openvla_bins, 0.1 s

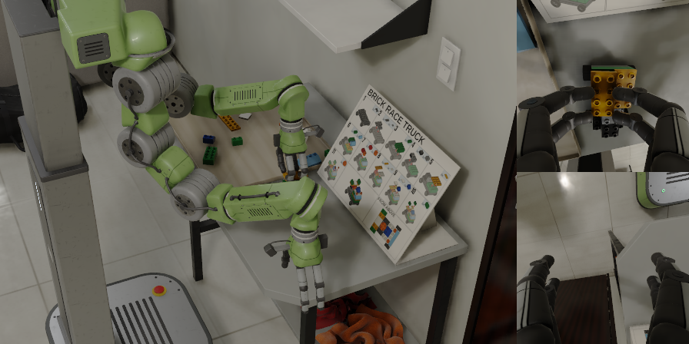R 101 255 1867, 0 79 61, -28 -59 76, 126, tips 18 -74 147, 18 74 147, -18 74 147, -18 -74 147. L 93 11 2234, 4 86 51, 26 49 -83, 20, tips 18 18 130, 18 -18 129, -18 -21 130, -18 21 131. Base. Camera 1439, 0 -79 -61

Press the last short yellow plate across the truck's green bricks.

128 128 128 128 128 128 255 128 128 128 128 128 128 128 128 128 128 128 128 128 130 130 128 131 125 11 128 128 128 128 128 128 128 128 128 128 128 128 128 128 128
